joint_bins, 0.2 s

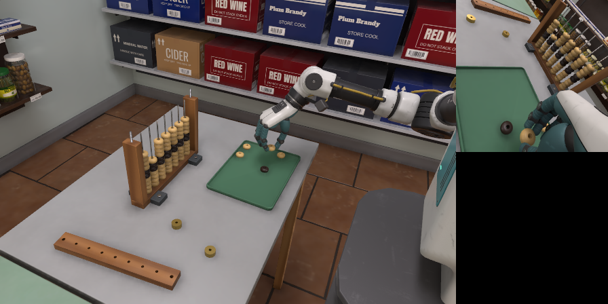R joints 3 55 103 75 -67 -34, 433 -403 81, 0 0 -100, 75 66 0, 18, tips 15 30 124, 21 64 125, 4 63 125, -13 57 121, -27 59 110. Torso joints 370. Base. Camera 166 441 650, 36 -74 -57, -88 -46 4

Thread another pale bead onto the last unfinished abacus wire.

154 106 135 105 99 150 8 128 128 128 128 128 128 128 128 128 128 128 128 128 128 128 128 128 128 128
